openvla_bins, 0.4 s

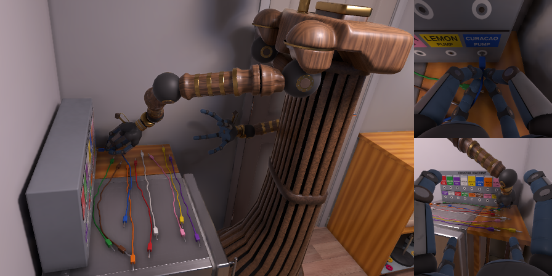R 1 -34 1511, -82 1 -57, -54 31 78, 195, tips 0 -110 179, 109 0 179, 0 109 179, -109 0 179. L -476 52 1456, -80 59 7, -57 -79 22, 12, tips 0 14 179, 15 0 179, 0 -17 179, -16 0 179. Base. Camera 810, 10 -89 -45

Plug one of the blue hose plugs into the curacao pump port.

129 128 128 128 128 128 255 128 128 128 128 128 128 128 128 128 128 128 128 114 129 123 129 129 127 12 128 128 128 128 128 128 128 129 128 128 128 128 128 128 128
